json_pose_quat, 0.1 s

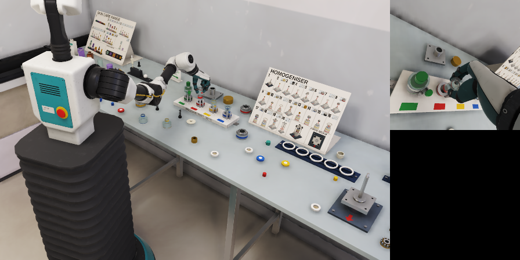R 689 -288 112, 0 0 -100, 76 -65 0, 19, tips 16 28 125, 24 63 126, 7 63 125, -10 43 56, -22 41 51. Base. Camera -993 -837 1017, 79 27 -55, 34 -94 2
{"arm": {"position": [0.689, -0.288, 0.112], "rotation": [0.002, -0.908, -0.418, 0.002], "gripper": 0.019, "thumb": [0.016, 0.028, 0.125], "index": [0.024, 0.063, 0.126], "middle": [0.007, 0.063, 0.125], "ring": [-0.010, 0.043, 0.056], "little": [-0.022, 0.041, 0.051]}, "base": [0.000, 0.000, 0.000]}

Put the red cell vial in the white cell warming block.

{"arm": {"position": [0.689, -0.288, 0.109], "rotation": [0.001, -0.910, -0.416, 0.000], "gripper": 0.005, "thumb": [0.017, 0.040, 0.122], "index": [0.023, 0.056, 0.124], "middle": [0.006, 0.058, 0.123], "ring": [-0.010, 0.044, 0.055], "little": [-0.021, 0.041, 0.052]}}
